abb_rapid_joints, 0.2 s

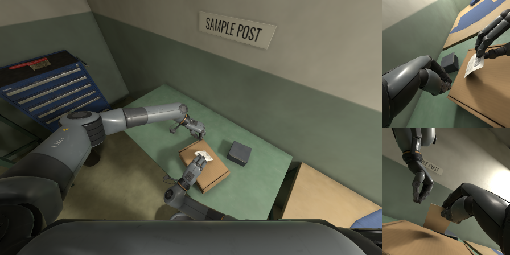R joints 1 -2 -61 55 -94 -108 132, 411 -48 168, 76 -52 -40, 20 -39 90, 0, tips 17 41 123, 24 54 124, 6 54 125, -13 49 121. L joints 64 34 -80 77 120 -43 -67, 536 -44 178, -3 -17 -99, 14 98 -17, 0, tips 16 -41 123, 24 -52 124, 6 -51 125, -13 -51 121. Torso joints 853. Base. Head 0 52. Camera 125 0 801, 61 0 -79, 0 -100 0
T_ROB_R: MoveAbsJ [1.0,-1.9,-60.7,54.8,-94.4,-107.5,132.2], vmax, fine, tool0;
T_ROB_R: g_MoveTo 0.0;
T_ROB_R: Set_thumb [16.7,41.2,122.8];
T_ROB_R: Set_index [24.1,53.6,123.7];
T_ROB_R: Set_middle [5.6,53.8,124.5];
T_ROB_R: Set_ring [-12.7,48.6,120.5];
T_ROB_L: MoveAbsJ [63.9,33.9,-80.1,77.3,119.5,-42.7,-66.8], vmax, fine, tool0;
T_ROB_L: g_MoveTo 0.0;
T_ROB_L: Set_thumb [16.4,-40.9,123.1];
T_ROB_L: Set_index [23.9,-52.1,124.4];
T_ROB_L: Set_middle [5.6,-50.6,124.5];
T_ROB_L: Set_ring [-12.9,-51.2,121.0];
Set_torso [852.8];
Set_base [0.0,0.0,0.0];
Set_head [0.0,52.1];

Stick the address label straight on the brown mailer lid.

T_ROB_R: MoveAbsJ [1.8,-3.0,-60.2,53.4,-92.6,-109.0,133.1], vmax, fine, tool0;
T_ROB_R: g_MoveTo 0.2;
T_ROB_R: Set_thumb [17.6,46.9,120.9];
T_ROB_R: Set_index [24.1,49.5,122.1];
T_ROB_R: Set_middle [5.6,50.2,122.8];
T_ROB_R: Set_ring [-12.6,48.7,120.5];
T_ROB_L: Set_thumb [16.9,-44.1,122.1];
T_ROB_L: Set_index [24.0,-49.4,123.5];
T_ROB_L: Set_middle [5.6,-49.6,123.5];
T_ROB_L: Set_ring [-13.4,-51.0,121.0];
